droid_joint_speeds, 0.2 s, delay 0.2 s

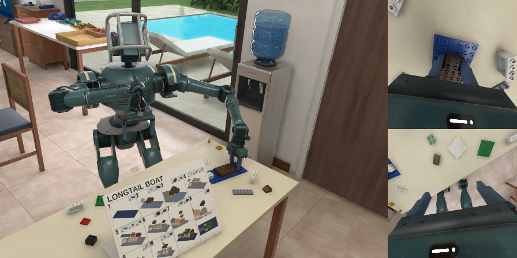R joints 105 29 -86 104 105 -98 76, 409 -78 269, 0 0 -100, 0 -100 0, 110. L joints 68 64 -83 85 81 -77 118, 473 411 25, 0 0 -100, 99 11 0, 41. Torso joints 323. Base. Camera 1630 -479 967, -78 43 -46, 45 89 6

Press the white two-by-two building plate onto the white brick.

[0.00, -0.01, 0.00, -0.01, 0.00, 0.00, 0.00, 0.00, 0.08, 0.24, 0.08, 0.27, 0.06, -0.16, -0.22, 0.51, 0.000, 0.000, 0.000, 0.00]
